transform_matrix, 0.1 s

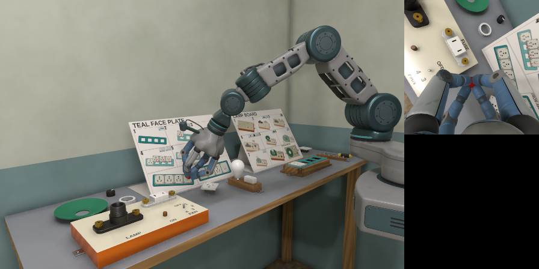R 624 202 119, 50 15 -85, 15 -98 -9, 11, tips 0 -14 155, 15 0 156, 0 15 156, -15 0 156. Base. Camera 66 861 374, 60 -78 -15, -79 -61 -2
matrix: 0.851 0.150 0.503 0.624 0.083 -0.985 0.154 0.202 0.519 -0.090 -0.850 0.119; gripper: 0.011; thumb: 0.000 -0.014 0.155; index: 0.015 0.000 0.156; middle: 0.000 0.015 0.156; ring: -0.015 0.000 0.156
base: 0.000 0.000 0.000

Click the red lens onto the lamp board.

matrix: 0.917 0.215 0.336 0.614 0.203 -0.977 0.072 0.265 0.343 0.002 -0.939 0.118; gripper: 0.000; thumb: 0.000 -0.001 0.148; index: -0.012 0.001 0.138; middle: 0.000 -0.010 0.140; ring: 0.012 0.001 0.139
